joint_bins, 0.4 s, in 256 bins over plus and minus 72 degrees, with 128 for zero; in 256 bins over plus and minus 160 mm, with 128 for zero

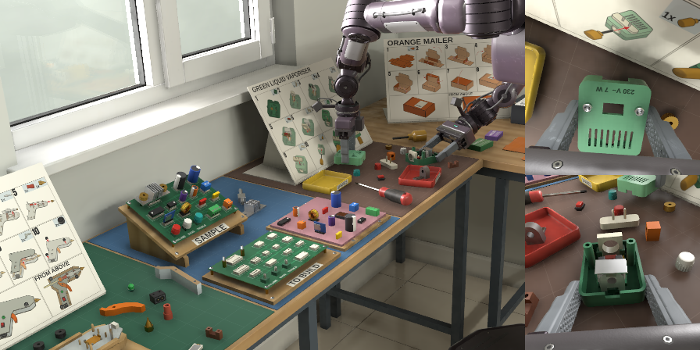R joints 61 48 -121 85 13 27 -125, 451 -84 758, 21 87 -44, 97 -23 -1, 65. L joints 86 14 -123 59 -58 12 -8, 577 135 784, 0 0 -100, 52 -85 0, 65. Torso joints 742. Base. Camera -827 1508 1478, 75 -56 -36, -62 -78 -6

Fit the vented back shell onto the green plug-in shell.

128 128 128 128 128 128 128 129 132 130 130 133 125 128 129 129 128 128 128 128
